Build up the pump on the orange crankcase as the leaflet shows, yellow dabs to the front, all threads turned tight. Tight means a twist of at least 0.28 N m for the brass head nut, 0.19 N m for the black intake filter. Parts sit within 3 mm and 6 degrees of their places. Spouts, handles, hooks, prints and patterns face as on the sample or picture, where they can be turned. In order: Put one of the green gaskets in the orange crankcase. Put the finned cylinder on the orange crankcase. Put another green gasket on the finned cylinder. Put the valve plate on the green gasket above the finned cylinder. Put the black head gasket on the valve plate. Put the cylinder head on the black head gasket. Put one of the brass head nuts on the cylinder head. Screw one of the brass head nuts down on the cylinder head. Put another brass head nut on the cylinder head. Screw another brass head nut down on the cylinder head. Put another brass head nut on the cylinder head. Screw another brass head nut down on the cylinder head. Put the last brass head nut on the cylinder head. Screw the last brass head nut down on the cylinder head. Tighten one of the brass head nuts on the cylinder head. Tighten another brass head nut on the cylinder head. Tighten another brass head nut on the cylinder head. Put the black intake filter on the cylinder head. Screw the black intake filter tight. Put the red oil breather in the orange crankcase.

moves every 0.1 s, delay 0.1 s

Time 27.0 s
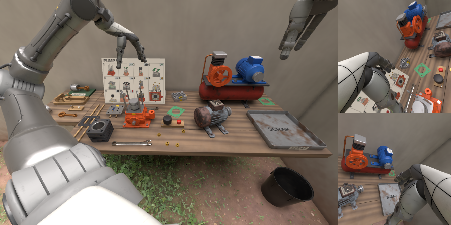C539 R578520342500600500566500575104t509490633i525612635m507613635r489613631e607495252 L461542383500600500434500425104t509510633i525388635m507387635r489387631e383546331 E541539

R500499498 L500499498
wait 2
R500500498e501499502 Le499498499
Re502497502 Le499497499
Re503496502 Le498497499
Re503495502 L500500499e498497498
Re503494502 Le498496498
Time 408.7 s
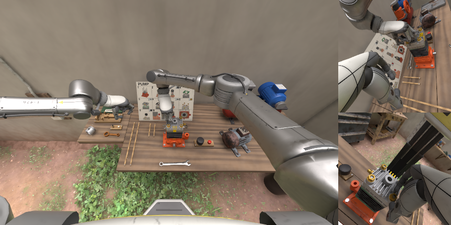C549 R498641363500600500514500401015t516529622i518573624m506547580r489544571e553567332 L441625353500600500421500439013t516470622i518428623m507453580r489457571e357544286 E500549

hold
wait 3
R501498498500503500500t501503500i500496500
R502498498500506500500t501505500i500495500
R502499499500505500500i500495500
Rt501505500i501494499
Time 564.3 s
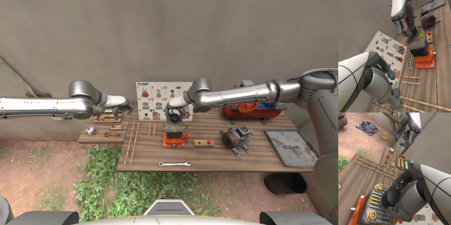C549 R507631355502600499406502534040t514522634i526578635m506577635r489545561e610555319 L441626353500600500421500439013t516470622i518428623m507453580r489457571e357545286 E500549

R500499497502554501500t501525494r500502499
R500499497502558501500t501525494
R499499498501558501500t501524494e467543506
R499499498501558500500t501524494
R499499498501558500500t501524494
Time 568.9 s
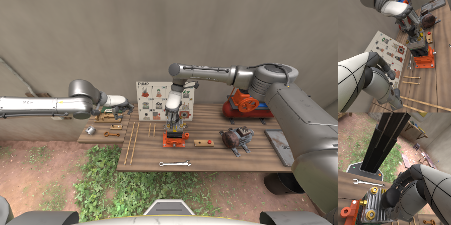C549 R507631355501600500451501413043t514520634i525580635m507578635r489543571e582558331 L441625353500600500421500439013t516470622i518428623m507453580r489457571e357544286 E500549

R502499498501553501500t502525494i499489498m500490497r500500497
R502499498500552501500t502525494i499488498m499488497r500500497e541484484
R501499498500548501500t502525494r500500497
R501499498501544501500t502525494r500500497
R501499498501542501500t502525494r500501497e521492489 Le501501503
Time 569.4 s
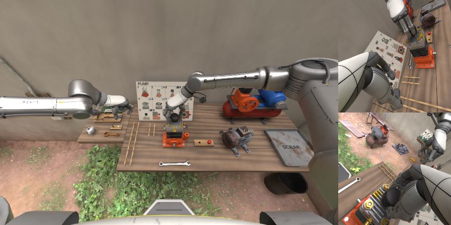C549 R507630356502600500402502482040t514522634i526579635m506578635r489544566e601550324 L441625353500600500421500439013t516470622i518428623m507453580r489457571e356544286 E500549

R501499497501540502500t502525494r500501497e523515486
R501500496501542501500t502525494r500501497
R500500496501547501500t502525493m500489496
R500499497501551501500t502525493r500501498
R499499497501552501500t502525493
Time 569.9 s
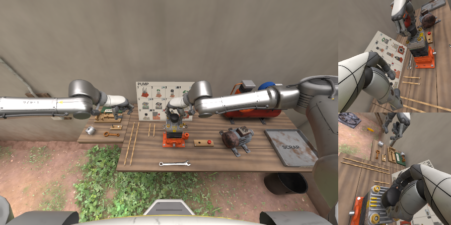C549 R507631355501600499417501555040t514523634i526579635m506578635r489545562e611560317 L441625353500600500421500439013t516470622i518428623m507453580r489457571e356545285 E500549

R499499498501552501500t501524494i499487497r500501499
R499499498501553500500t501524494r500501499e467536508
R498499498501553499500t501524494
R498499499501553499500t501524494
R499499498501541499500t501524494
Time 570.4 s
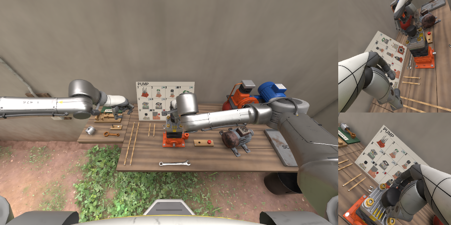C549 R507631355500600499493501600039t514523634i526579635m506578635r489546560e600581318 L441625353500600500421500439013t516470622i518428623m507453580r489457571e356545286 E500549

R499498498501522499500t501525494i498488498
Rt501525494
Rt501525494
Rt501525494
Rt500512498i499494499m500494499
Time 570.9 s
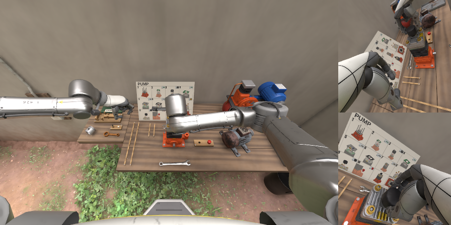C549 R507631355500600500522500598040t514523634i526579636m506578635r489546560e590588320 L441625353500600500421500439013t516470622i518428623m507453580r489457571e356545286 E500549

R499499499t500499500i500499500m500499500e500496502
R499499499501498500500i500501500m500501500
R500499499500495500500
R500499499500484500500t500500499i500501500
R500499499500466500500t500499500i500501500m500501500
R501499499500453500500t500497500i500503500m500503500e541474491
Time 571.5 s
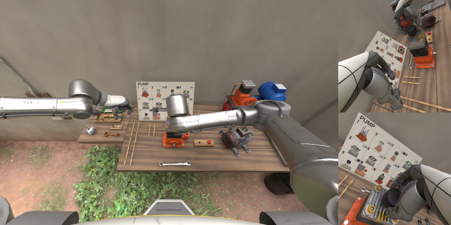C549 R507631355501600500512500599044t514520634i526581636m506580635r489546560e593585320 L441625353500600500421500439013t516470622i518428623m507453580r489457571e357545286 E500549

R503499499500448501500t499497500m500503499
R503499499500448501500t500498500
R502499499499448501500m501500500r500499503e526460496
R501498499499448501500r500499506
R501498499499449501500t500501500r500499507
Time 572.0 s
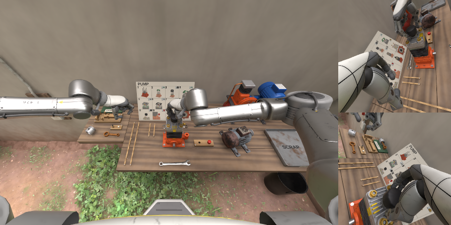C549 R507631355502600500432501573050t513517634i526583636m506584635r489546560e609570316 L441625354500600500421500439013t516470622i518428623m507453580r489457571e356545286 E500549

R501498500499453501500r500499506
R501497501500458501500r500499505
R501497502500461501500r500499504e478477514
R501497500500458500500
R500498497499453500500r500499501
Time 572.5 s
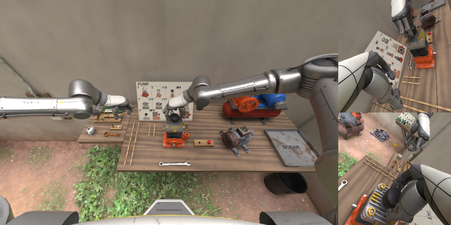C549 R508631356502600501400502502049t513518634i526584636m507583635r489544570e606547322 L441625353500600500421500439013t516470622i518428623m507453580r489457571e357545286 E500549

R499498497498450501500
R499499498498448500500
R499498498499447500500e451514518
R500498498499447499500
R500498498499448499500e447504514
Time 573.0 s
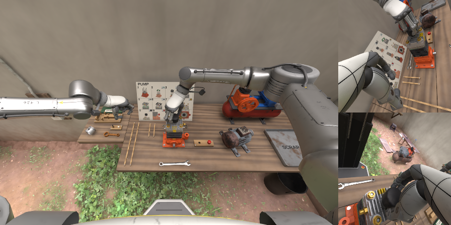C549 R507631355500600501433501425049t513518634i526584636m507583635r489543571e590556328 L441625353500600500421500439013t516470622i518428623m507453580r489457571e356545285 E500549

R500498498499451499500
R501499498500468499500
R501499498500486499500
hold
hold
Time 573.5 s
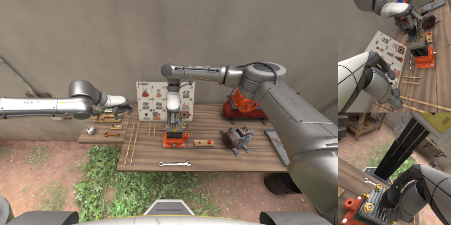C549 R507631355500600500492500400049t513518634i526584636m507583635r489543571e574558333 L441626353500600500421500439013t516470622i518428623m507453580r489457571e357545286 E500549

hold
hold
Rt501503500i500496500m500497500
R501499499500501500500t501505500i500495500m500495500
R502499499500505500500i500494500m500495500
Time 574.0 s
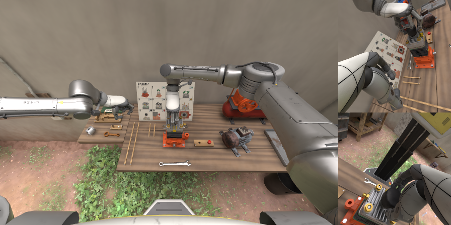C549 R507631355500600500492500400048t513519634i526583636m507582635r489543571e573557333 L441625353500600500421500439013t516470622i518428623m507453580r489457571e357545286 E500549

R502500499500511500500t500499500i500494500m500495500
R502500498501526500500t500504499i500497499m500498499e519499497
R502500499501541500500t501514498i499494499m500494498r500501498
R502499499500550501500t502524495i498491498m499491497r500500497e542497490
R502499499500552501500t502526494i498489498m499489497r500500497
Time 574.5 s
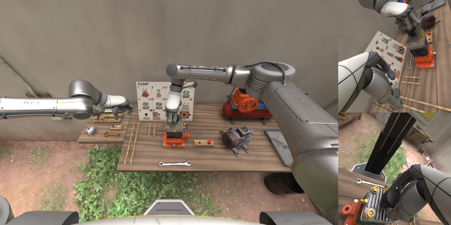C549 R507631355501600501459501409042t514520634i526578635m507578635r489543571e581557331 L441625353500600500421500439013t516470622i518428623m507453580r489457571e357545286 E500549

R502499499501553501500t502526494i498487497m499488497r500500497
R501499498501552501500t502525494r500500497e540485484
R501500498501548501500t502524494m500488496r500500497
R502500499501544501500t502525494i499487497r500500497
R502500499501541501500t502525494r500501497
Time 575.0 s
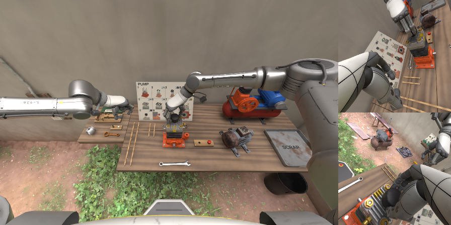C549 R507631356502600500403502474040t514522634i525578635m506578635r489544566e601550324 L441625353500600500421500439013t516470622i518428623m507453580r489457571e356545286 E500549

R501500498500539501500t502525494r500501497e521514488 Le501500503
R501500497500540501500t502525493
R501500497501545501500t502525494r500501498
R501500497502550501500t502525494
R500499497502553501500t502525494r500501499
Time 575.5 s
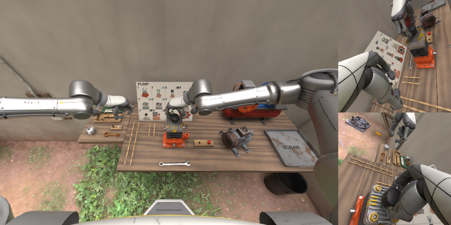C549 R507631355502600499411502545039t514522634i526578635m507578635r489545562e610558318 L441626353500600500421500439013t516470622i518428623m507453580r489457571e356545286 E500549

R500499498501553501500t501524494r500501499
R499500498501553501500t501524494
R499500498501553500500t501525494e460528513
R499499498501553499500t501525494e454520516
R499499498501543499500t501524494
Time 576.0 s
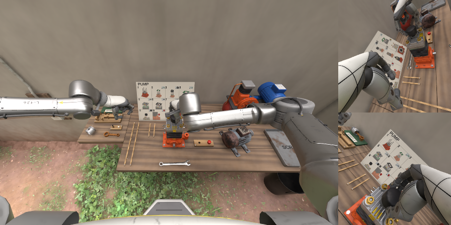C549 R507631356499600499482501598039t514522634i526578635m507578635r489546560e601580318 L441625353500600500421500439013t516470622i518428623m507453580r489457571e356545286 E500549

R500499498501524499500t501525494
Rt501525494
Rt501525494
R500499499t501524494
Rt500514497i499493498m500493498
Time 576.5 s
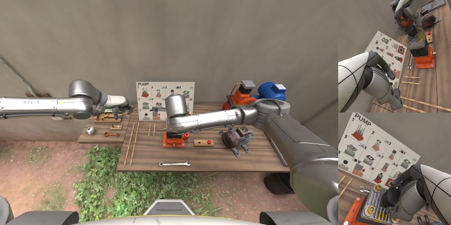C549 R507631355500600500521500598039t514522634i526578635m507578635r489546560e591585321 L441625353500600500421500439013t516470622i518428623m507453580r489457571e357545286 E500549

Rt500501500i500499500m500499500
R500499499501498500500t500499500i500501500m500501500
R500499499501496500500
R500499499500486500500t500500499i500501500m500501500
R501500499500468500500t500499500i500501500m500501500e529481495
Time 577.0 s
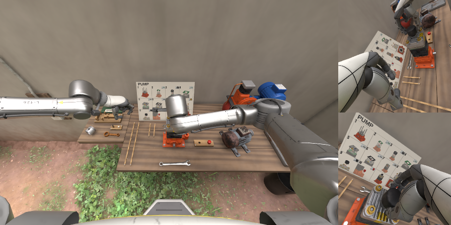C549 R507631355500600500517499599044t514520634i526580635m506580635r489546560e591585321 L441625353500600500421500439013t516470622i518428623m507453580r489457571e357545286 E500549

R502500499500454500500t500497500i500503500m500503500
R503499498500448501500i500503500
R502498498499447501500e537466490
R502498499499447501500r500498504
R501498500499448501500t500501500r500499506
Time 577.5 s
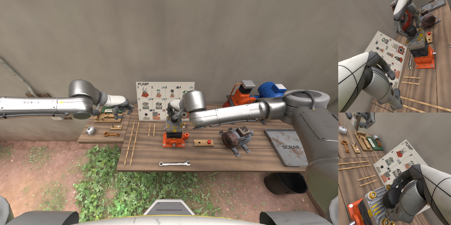C549 R507631355502600500439501580049t513517634i526583635m506583635r489546560e607572317 L441625354500600500421500439013t516470622i518428623m507453580r489457571e356545286 E500549

R501499499499450501500i499500500r500499506e500445509
R501498500499454501500r500499506
R501497501500460501500r500499505
R501497502500464501500r500499504e478471513 Le501500502
R501498500500462500500e484509509
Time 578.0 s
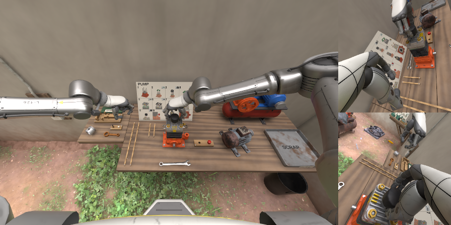C549 R507632355501600501401501512049t513518634i525583635m506583635r489544570e606546321 L441625353500600500421500439013t516470622i518428623m507453580r489457571e357545286 E500549

R500498497499457500500
R501498497498452500500
R500498497498449500500e462522516
R499499497498447500500
R499498498499446499500e448511517
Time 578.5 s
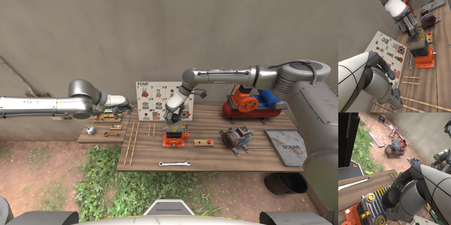C549 R507631355500600501422501437049t513518634i525583635m506583635r489543571e595553326 L441625353500600500421500439013t516470622i518428623m507453580r489457571e356544286 E500549

R500499498499446499500
R500498498499448499500e447503512
R501499498499462499500
R501498498500482499500
R502499498500495499500
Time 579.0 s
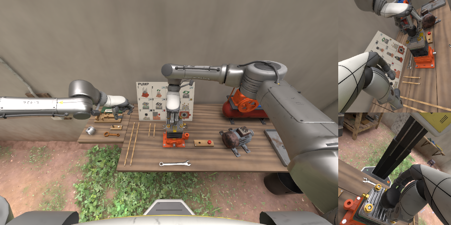C549 R507631355499600500491500400049t513518634i525583635m506583635r489543571e574557333 L441626353500600500421500439013t516470622i518428623m507453580r489457571e357544286 E500549

hold
R501500499500500499500i500499500m500499500
Rt501504500i500496500m500496500
Rt501505500i500495500m500495500
R502499498500504500500i500495500m500495500
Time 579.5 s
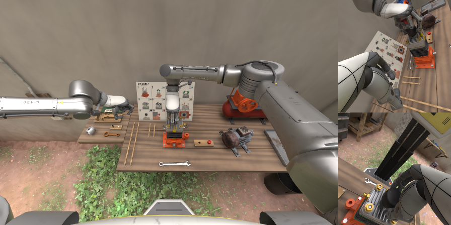C549 R507631355501600500492500400045t514520634i525581635m506581635r489543571e572557333 L441625353500600500421500439013t516470622i518428623m507453580r489457571e357544286 E500549

R502499498500508500500t500499500i501500500m500495500
R502499498500521500500t500507499i500497499m500497499
R502499499501538500500t501517497i499493499m500494498r500500497e531498494
R503499499501549501500t502526494i498489498m500491497
R503499499501552501500t502525494i499489498m500490497r500500497e546494487
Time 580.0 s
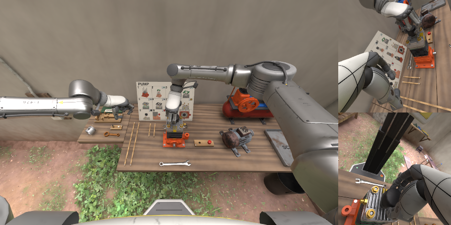C549 R507631355501600501456501410040t514522634i526579635m506578635r489543569e580556331 L441625353500600500421500439013t516470622i518428623m507453580r489457571e357544286 E500549

R502499498500553501500t502525494i499487497m500488496r500500497
R502499498500553501500t502525494r500500497e540484485
R502499498501549501500t502525494r500500497
R502499498501544501500t502525494r500501497e520471491
R502499498501540501500t502525494r500501497e510464494
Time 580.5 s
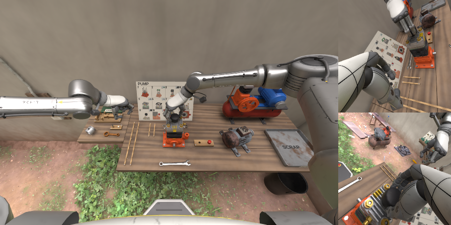C549 R507631356502600500403502478039t514522634i526579635m507578635r489544565e600549325 L441625353500600500421500439013t516470622i518428623m507453580r489457571e357544286 E500549

R502499498501536501500t502525494r500501497
R501499496500532501500t502524494
R501500495500536501500t502525494r500501498
R501500496501545501500t502525494
R501499496502552501500t502525494r500502499
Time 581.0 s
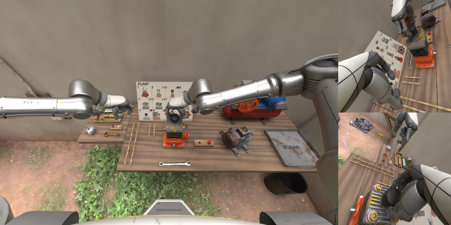C549 R507631355502600499409502541039t514523634i526579635m507578635r489545561e608546320 L441625353500600500421500439013t516470622i518428623m507453580r489457571e357544285 E500549

R500499497502553501500t502524494e492552497
R499499498501553501500t502524494
R499499498501553500500t502524494i498486497e468534510
R499499498501553500500t502524494e459530513
R499499498501552500500t502524494
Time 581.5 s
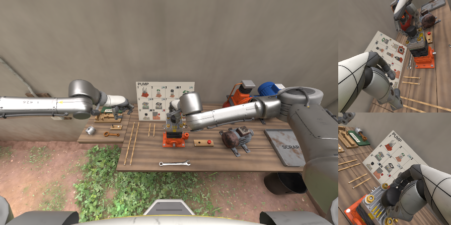C549 R507631355500600499478501598039t514523634i526579635m507578635r489547560e604571319 L441625353500600500421500439013t516470622i518428623m507453580r489457571e356544286 E500549

R499499499501538499500t502524493
R499499499501518499500t502524493e479507506
R499499499501505499500t502524494
Rt502524494
Rt502524494
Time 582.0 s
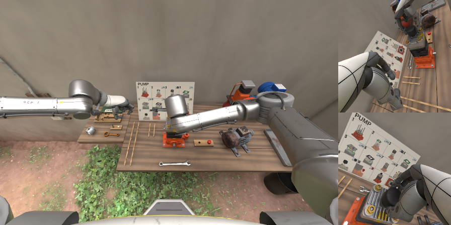C549 R507631355500600500521500598039t514523634i526579635m507578635r489547560e591579323 L441625353500600500421500439013t516470622i518428623m507453580r489457571e356544286 E500549

Rt502524494e498513496
Rt502525494e497531489
Rt502525494e494542483
Rt502525494e491544481
Rt501525494e488544479
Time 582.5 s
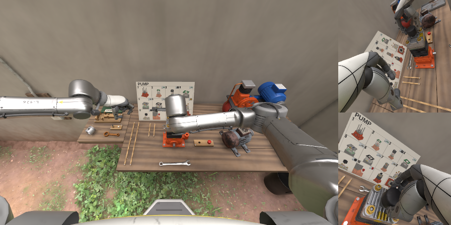C549 R507631355501600500521500598039t514522634i526579635m507578635r489547560e590589319 L441625353500600500421500439013t516470622i518428623m507453580r489457571e356544286 E500549

Rt501525494e489535483
Rt501525494
Rt501525494
Rt501525494
Rt501525494
Rt501524494i498488498m500489497
Rt500511498i499494499m500495499
Rt500499500i501500500m500499500
R499499499500498500500i500501500m500501500
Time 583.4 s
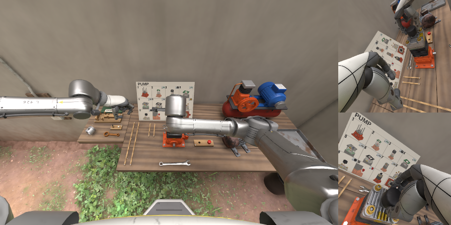C549 R507631355501600500521500598040t514522634i526579635m506578635r489547560e586602313 L441625354500600500421500439013t516470622i518428623m507453580r489457571e356544286 E500549

R500499499500495500500
R500499499500481500500t500500499i500501500m500501500
R500499499500462500500t500499500i500502500m500501500
R502499498500448500500t500497500i500503500m500503499
R503499498500443501500i500502500e551464493
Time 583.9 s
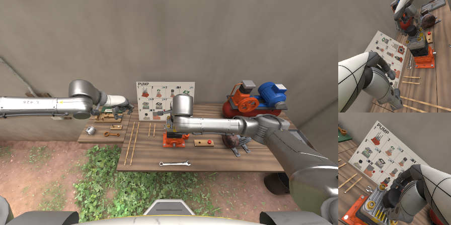C549 R507631355502600500485500599046t513519634i526581635m506581636r489547560e594598312 L441625353500600500421500439013t516470622i518428623m507453580r489457571e357544286 E500549

R502498499499442501500
R501498500499442501500m500501500r500498505
R501498500499444502500t500501500r500497507
R501498500499447502500r500497507
R501498500499450501500r500499506e491446521
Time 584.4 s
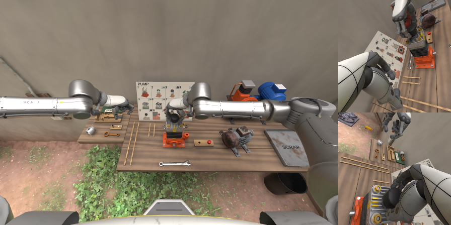C549 R507632355502600500409502541049t513518634i526583635m506583635r489544566e611577313 L441625354500600500421500439013t516470622i518428623m507453580r489457571e356544286 E500549

R501497500499451501500
R501497500499450501500i499500500r500500503
R499497498499447501500
R499498498499444500500
R499498498499442500500
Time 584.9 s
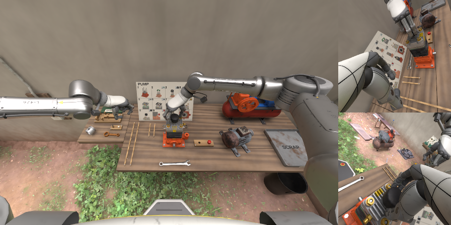C549 R507632356500600501411501455048t513518634i525583635m506583635r489543571e602562322 L441625353500600500421500439013t516470622i518428623m507453580r489457571e357544286 E500549

R499498498498442499500
R500498498499442499500e439496520
R500498498499446499500e444489516
R501497498499465499500
R501498498500485499500
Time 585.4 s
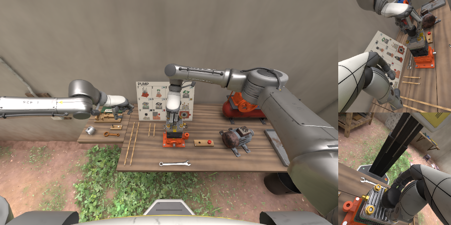C549 R507631355499600500486500401048t513518634i525583635m506583635r489543571e578562331 L441625353500600500421500439013t516470622i518428623m507453580r489457571e357544286 E500549

hold
hold
R501499499500500499500
hold
Rt500503500i500497500m500497500
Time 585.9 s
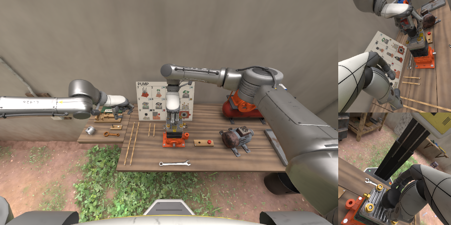C549 R507631355500600500492500400048t513518634i525583635m506583635r489543571e573561332 L441625353500600500421500439013t516470622i518428623m507453580r489457571e357544286 E500549

Rt501505500i500495500m500496500
R502499499500503500500i500495500m500496500
R502499499500507500500t500499500i500498500m501496500
R502499498500519500500i501500500m501496500
R501499498501537500500t501510499i500495499r500500499e532502492
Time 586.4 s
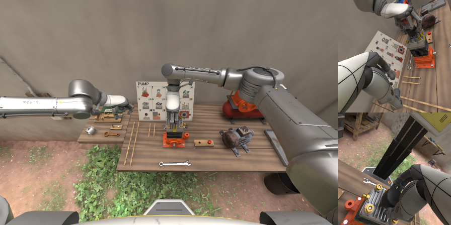C549 R507631355501600500485500401044t513520634i525580636m507579635r489543571e574561332 L441625353500600500421500439013t516470622i518428623m507453580r489457571e357544286 E500549

R502500499501551501500t502522496i499489498m499492498r500500497
R502499499500557501500t503531492i498486497m499489496e551499484
R502499499500558501500t503529492i498486497m499488496r500500497
R502500499501559501500t503529492i498484496m500486495r500500497e546488482
R502500498501556501500t503528492r500500497
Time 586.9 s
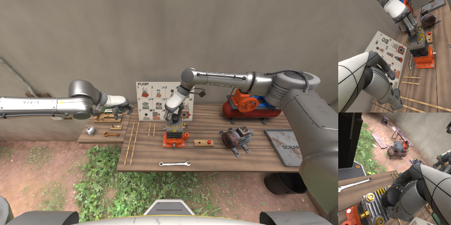C549 R507631355502600500413502450039t514523634i526579635m507578635r489543568e595561326 L441625353500600500421500439013t516470622i518428623m507453580r489457571e356544286 E500549

R502500498501550501500t503528492r500500497
R501500498501546501500t503529492r500501497e525511484
R501500497501546501500t503528492r500501497
R501500497501548502500t503529492m499487496r500501497
R501500497501552501500t503529492
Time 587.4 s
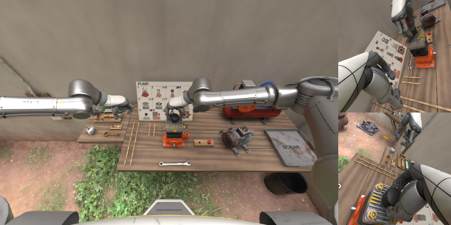C549 R507631356502600499406502534039t514523634i526578635m507578635r489544563e610561317 L441625353500600500421500439013t516470622i518428623m507453580r489457571e357544286 E500549

R500499497501556501500t503529492r500501498
R500499498502558500500t503528492
R500499498502558500500t503528492r499502499
R500499498501558500500t502528492
R500499499501556500500t502529492e447531510
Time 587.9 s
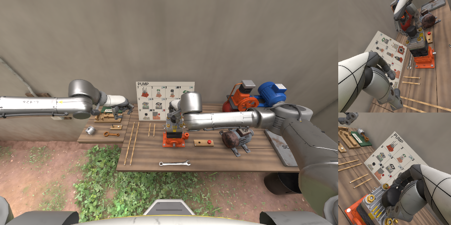C549 R507631355500600499476501597039t514523634i526578635m507578635r489546560e604585314 L441625353500600500421500439013t516470622i518428623m507453580r489457571e356544286 E500549

R500499498501540499500t502529492
R500499498501519498500t503529492i498485497m499486495
Rt503529492
Rt503529492
Rt502524494i497487497m500488496
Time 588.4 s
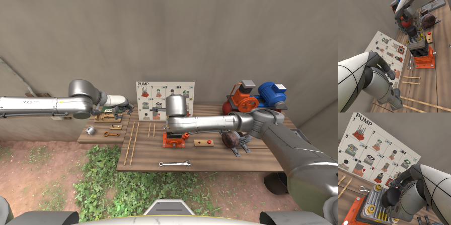C549 R507631355500600500520500598039t514523634i528578635m506578635r488547560e589594317 L441625353500600500421500439013t516470622i518428623m507453580r489457571e357544286 E500549

Rt501510498i499494499m500495499
R500499499t500499500i499500500m500501500
Ri500501500
Rm500501500
R500492499t500500499i500501500
R501482499t500498500i500502500m500502500
